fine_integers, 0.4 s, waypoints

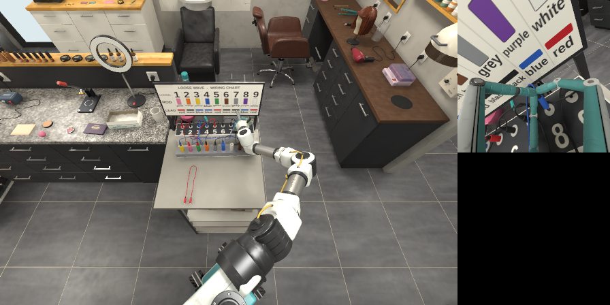R 665 -717 1049, 73 -55 -41, -51 -4 -86, 0, tips 0 1 166, 8 6 167, -6 4 166. Base. Head -42 57. Camera 26 -59 2044, 40 -35 -85, -66 -75 0
66483,-71736,104904,-14242,19373,-14958,0,0,139,16590,772,639,16678,-647,407,16578,0,0,0,-7245,10032

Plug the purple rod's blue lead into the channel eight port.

67038,-71779,103647,-14245,19384,-14961,0,0,981,16046,-364,-172,16015,256,-152,16036,4,4,-2,-7230,10035
